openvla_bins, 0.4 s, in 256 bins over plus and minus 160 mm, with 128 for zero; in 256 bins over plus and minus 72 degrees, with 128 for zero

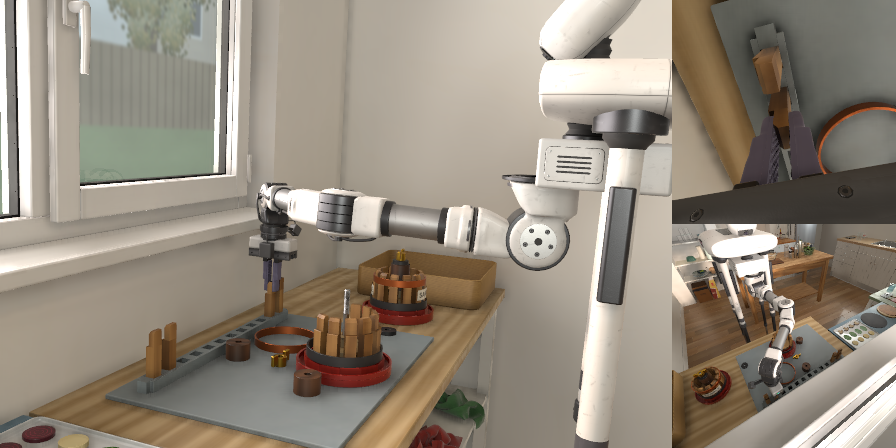R -160 153 1621, -5 99 14, 93 10 -36, 11. Base. Camera 494, 5 -99 -14

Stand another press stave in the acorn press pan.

139 79 104 128 128 128 0 128 128 128
